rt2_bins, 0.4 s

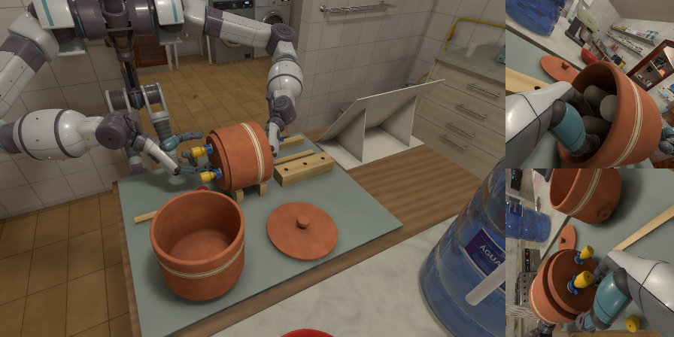R 674 120 133, -11 99 -12, 71 0 -71, 51, tips 21 8 153, 22 104 155, 9 54 93. L 703 247 87, -5 -93 -37, -99 0 14, 41, tips 21 -28 153, 30 -88 154, 5 -90 155. Base. Camera 1372 -52 656, -68 35 -64, 44 90 2

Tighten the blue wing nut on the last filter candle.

0 135 129 121 128 128 128 139 128 128 128 128 131 128 128 128 128 128 128 128 128 128 128 199 128 128 128 128 128 128 128 128 128 128 128 128
